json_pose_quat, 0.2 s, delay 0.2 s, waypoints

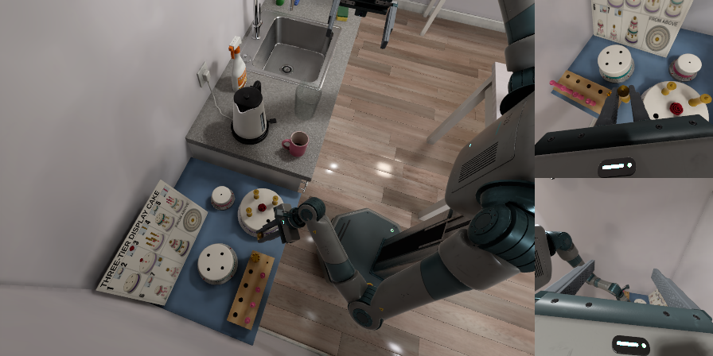R 549 -43 755, -25 96 -11, 97 25 0, 128. L 556 408 206, 46 45 -77, 70 -72 0, 23. Base. Camera 442 592 1196, 20 -37 -91, -86 -51 2
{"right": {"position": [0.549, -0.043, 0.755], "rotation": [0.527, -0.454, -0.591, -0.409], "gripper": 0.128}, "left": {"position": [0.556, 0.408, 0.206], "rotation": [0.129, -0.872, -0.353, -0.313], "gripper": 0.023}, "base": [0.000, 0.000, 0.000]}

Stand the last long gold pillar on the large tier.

{"left": {"position": [0.574, 0.320, 0.199], "rotation": [0.110, -0.887, -0.314, -0.319], "gripper": 0.015}, "base": [0.001, 0.001, 0.000]}
